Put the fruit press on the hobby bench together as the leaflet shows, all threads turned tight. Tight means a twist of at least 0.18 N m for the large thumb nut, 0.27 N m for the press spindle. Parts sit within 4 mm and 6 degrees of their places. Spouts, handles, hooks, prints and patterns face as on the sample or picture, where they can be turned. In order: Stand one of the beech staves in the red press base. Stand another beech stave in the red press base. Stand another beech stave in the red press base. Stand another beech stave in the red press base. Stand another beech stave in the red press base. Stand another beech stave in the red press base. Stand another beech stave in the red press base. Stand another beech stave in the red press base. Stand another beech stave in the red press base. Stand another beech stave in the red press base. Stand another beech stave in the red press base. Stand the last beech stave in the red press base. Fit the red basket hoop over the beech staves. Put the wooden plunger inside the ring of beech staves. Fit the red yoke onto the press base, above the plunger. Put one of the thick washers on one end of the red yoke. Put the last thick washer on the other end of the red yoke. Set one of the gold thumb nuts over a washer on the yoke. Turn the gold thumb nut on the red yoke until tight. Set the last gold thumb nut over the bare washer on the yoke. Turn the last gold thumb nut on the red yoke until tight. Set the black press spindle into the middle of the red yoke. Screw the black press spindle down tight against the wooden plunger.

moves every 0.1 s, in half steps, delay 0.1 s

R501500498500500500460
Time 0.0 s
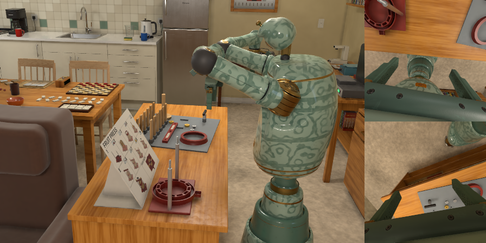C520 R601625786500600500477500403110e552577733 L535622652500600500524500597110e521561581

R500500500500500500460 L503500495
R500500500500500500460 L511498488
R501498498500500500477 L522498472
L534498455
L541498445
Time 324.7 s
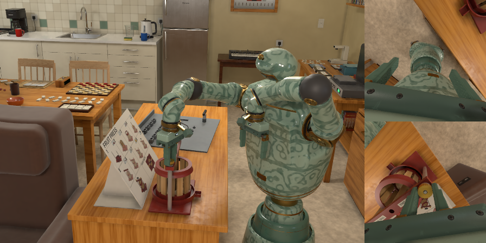C520 R492653566500600500439500421029e512601635 L571649589500600500449500586110e602570528

R502500501497616500500
R502500501497618500500
R502500501498618499500
R502500501498616499500
R502500501498616499500e496514499
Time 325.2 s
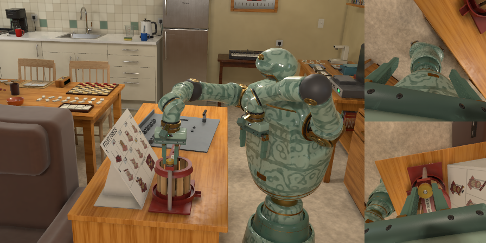C520 R492653566500600500401500513029e512602635 L571649589500600500449500586110e602570528

R502500501498618499500
R503500502498618499500
R504498501497616500500
R504498501498616499500
R504498501498612499500
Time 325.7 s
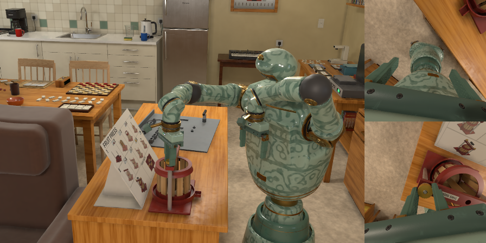C520 R492653566499600500462499592029e511605635 L571649589500600500449500586110e602570528

R503498500498592499500
R503498500497570500500
R503498500497550500500
R503498500498540499500
R503498500498536499500
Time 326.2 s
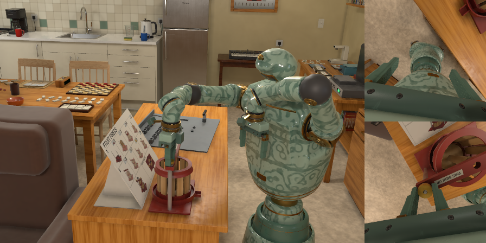C520 R492653566500600501535500594029e511606635 L571649589500600500449500586110e602570528

R503498500498536499500
R503498500498536499500
R503498500497536500500
R503498500499536502500
R503498500500536500500e500514500
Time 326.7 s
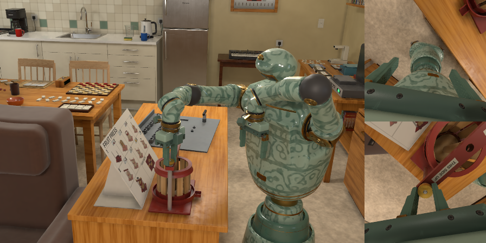C520 R492653566500600500561499579029e511607635 L571649589500600500449500586110e602570528

R503498500498536499500
R503498500498536499500
R503498500498536499500
R503498500500536500500
R503498500500536500500
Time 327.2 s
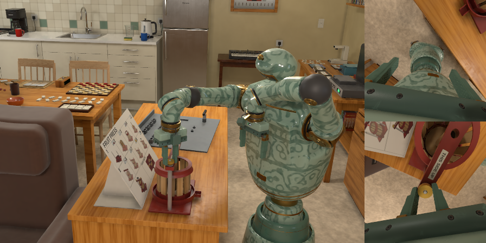C520 R492653566500600500585500552029e511609635 L571649589500600500449500586110e602570528

R503498500499536502500
R503498500497536500500
R503498500498534499500
R502498501500526500500
R502498501500518500500
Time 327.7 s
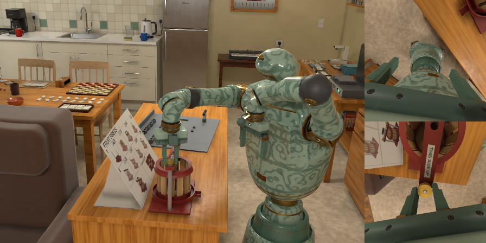C520 R492653566500600500597500523030e510610635 L571649589500600500449500586110e602570528

R502498501500514500500
R503498502500514500500
R503498502500512500500
R503498502500514500500
R502498501500522500500
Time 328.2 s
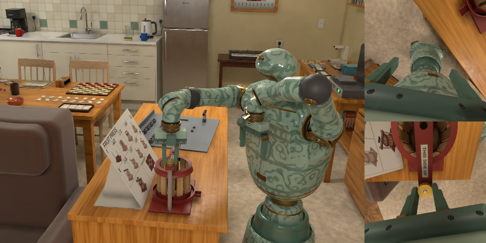C520 R492653566500600500599500510029e510610634 L571649589500600500449500586110e602570528

R502498501498530499500
R502498501498536499500
R502498501500498500500
hold
hold
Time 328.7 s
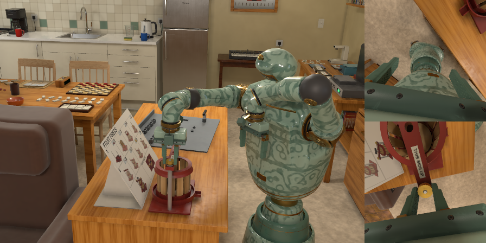C520 R492653566500600500600500493029e510611634 L571649589500600500449500586110e602570528

hold
hold
R502498501500504500500
R502498501500508500500
R502498501500508500500
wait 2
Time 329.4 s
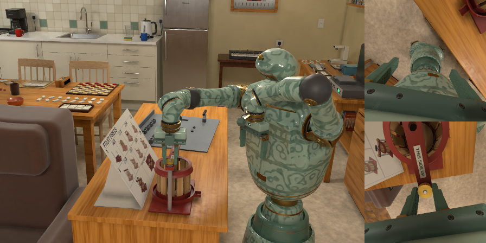C520 R492653566500600500600500494028e510611634 L571649589500600500449500586110e602570528

R502498501500504500513
hold
hold
hold
R500494500
R500482500
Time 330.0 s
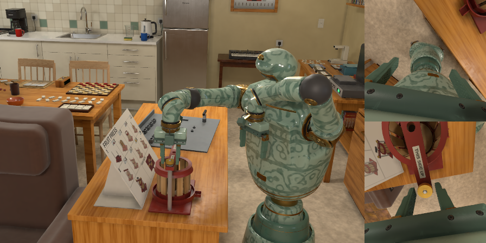C520 R492653566500600500600500493041e510611634 L571649589500600500449500586110e602570528

R502464501
R502446501
R502444501
R503456500
R502474501
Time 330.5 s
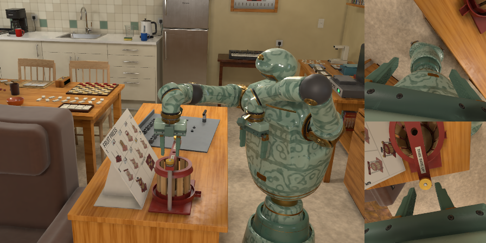C520 R492643566500600500600500493041e513604633 L571649589500600500449500586110e602570528

hold
hold
hold
hold
B500500499
B498501489
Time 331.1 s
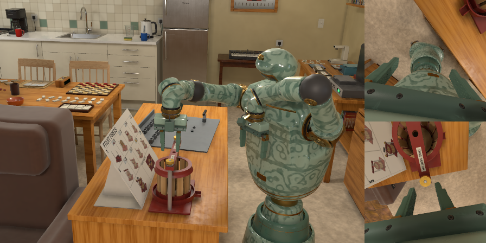C520 R492640566500600500600500493041e514602632 L571649589500600500449500586110e602570528

B496504472
B494506454
B493508445
B493507446
B494506456
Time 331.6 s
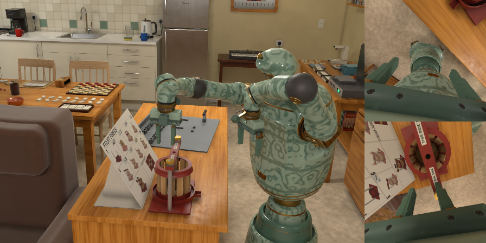C520 R487640584500600500598500479041e517602644 L568649595500600500461500592110e592570530

B496503473
hold
hold
hold
R503500510 B500500499
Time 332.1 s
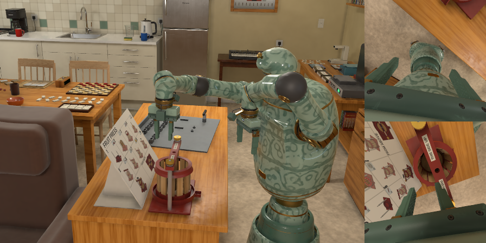C520 R485640592500600500596500473041e520602653 L567649599500600500468500595110e585570533

R507500525
R512504550
R518506569
R522508591
R526512609
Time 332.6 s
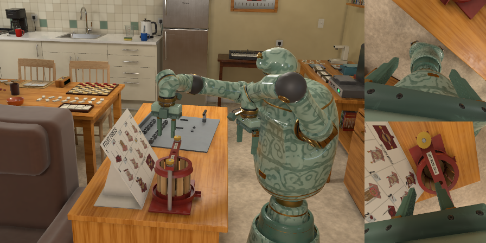C520 R488641604500600500596500473041e514604665 L567649599500600500468500595110e585570533

R530514621
R530514624501498498500
R530516624
R532518622
R532520622
